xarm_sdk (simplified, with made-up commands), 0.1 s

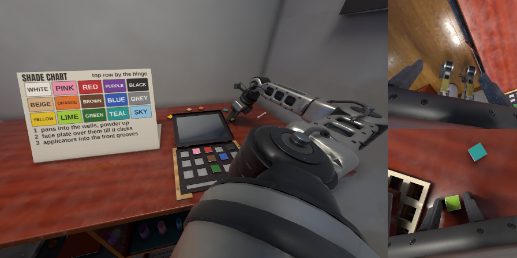R 207 -688 20, 43 -15 -89, -33 -94 0, 42. L 442 147 253, 0 0 -100, 0 -100 0, 110. Base. Head -60 34. Camera 84 -77 351, 41 -72 -57, -87 -50 0
right.set_servo_cartesian([206.7, -688.0, 20.3, 179.8, -27.5, -19.1])
right.set_gripper_position(324)
left.set_servo_cartesian([442.0, 146.6, 253.3, 180.0, 0.0, 0.0])
left.set_gripper_position(850)
base.move(0.0, 0.0, 0.0)
head.move(-60.3, 34.4)

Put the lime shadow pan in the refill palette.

right.set_servo_cartesian([206.8, -687.9, 20.3, 179.9, -27.4, -19.2])
right.set_gripper_position(15)
head.move(-60.1, 34.4)
